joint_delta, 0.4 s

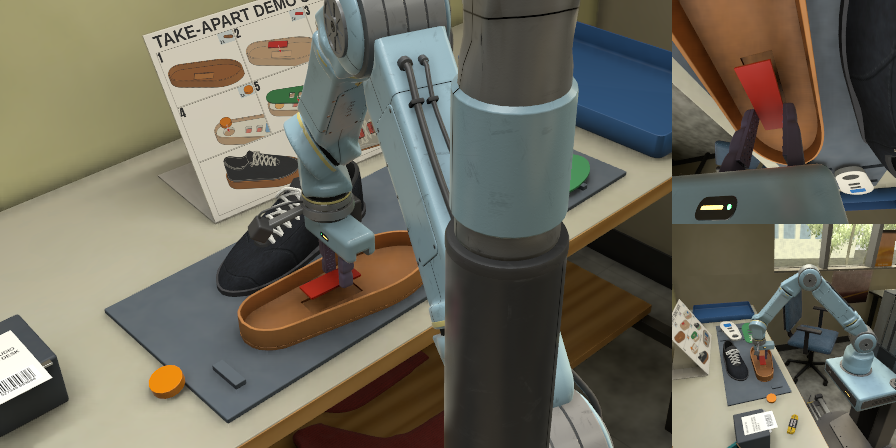R joints 20 40 0 103 -10 42 65, 545 -176 54, 1 0 -100, 99 -11 1, 29. Torso joints 506. Base. Camera -283 448 812, 66 -51 -56, -64 -77 -6

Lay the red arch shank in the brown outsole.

R511524510503514473492471
